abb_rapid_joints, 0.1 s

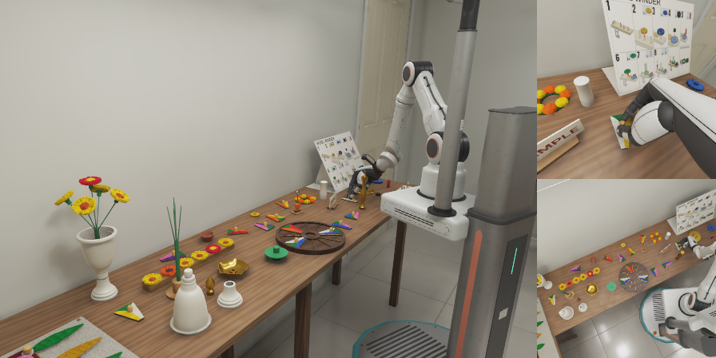R joints 20 39 124 -32 -34 65, 619 -73 29, 17 42 -89, 91 -41 -2, 2, tips 22 48 177, 23 80 178, 9 62 97, -14 57 86, -30 57 78. Torso joints 578. Base. Camera -822 1272 681, 82 -49 -29, -51 -86 1
MoveAbsJ [20.4,39.4,123.8,-31.9,-34.4,65.4], vmax, fine, tool0;
g_MoveTo 1.7;
Set_thumb [21.6,48.0,176.6];
Set_index [22.9,79.9,178.5];
Set_middle [9.3,62.1,97.1];
Set_ring [-13.6,57.2,86.3];
Set_little [-29.7,56.8,77.9];
Set_torso [578.1];
Set_base [0.0,0.0,0.0];

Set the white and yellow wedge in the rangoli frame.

MoveAbsJ [20.4,39.0,124.0,-32.1,-34.3,65.5], vmax, fine, tool0;
g_MoveTo 0.0;
Set_thumb [21.6,53.1,175.4];
Set_index [23.7,74.1,176.3];
Set_middle [9.3,62.6,94.1];
Set_ring [-14.1,58.7,84.1];
Set_little [-29.6,57.4,76.5];
